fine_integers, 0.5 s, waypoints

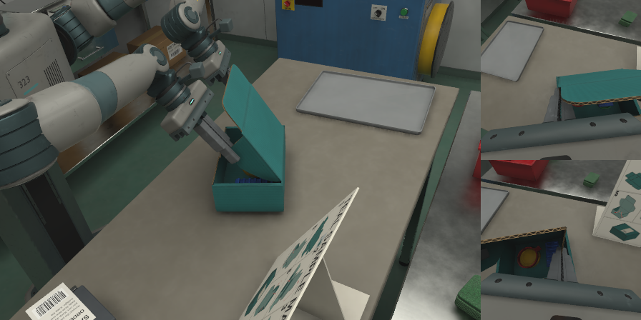R 623 -100 999, 59 0 -81, -14 -99 -10, 2. L 623 97 1002, 56 2 -83, 15 -99 7, 4. Base. Camera 859 -786 1580, -24 74 -64, 97 23 -10
62319,-9965,99910,-29245,2516,-9479,179,62329,9741,100231,29678,2508,9174,357,0,0,0

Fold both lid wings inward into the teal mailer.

61412,-10451,98341,-29137,993,-11099,0,61389,10181,98407,29127,1089,11160,564,-2,-2,-6
